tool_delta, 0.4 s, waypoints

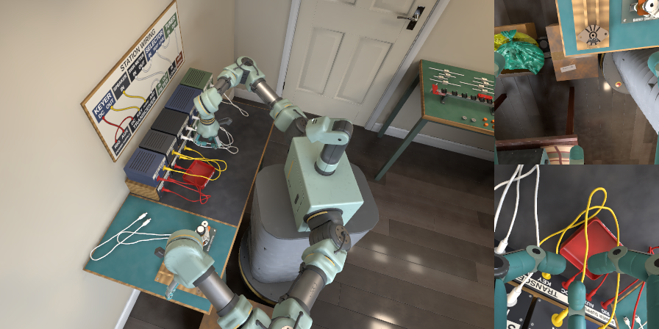R -111 1015 788, 0 100 0, -19 0 -98, 24, tips 0 -20 133, 17 10 133, -17 10 132. L -103 880 199, 0 100 0, -11 0 99, 142, tips 0 82 147, 71 -41 147, -71 -41 147. Base. Camera 1190, 4 83 56, 100 -5 0

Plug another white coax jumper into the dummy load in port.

R500501500500500500499t500500500i500500500m500500500 L500499500500500500500 B499498608
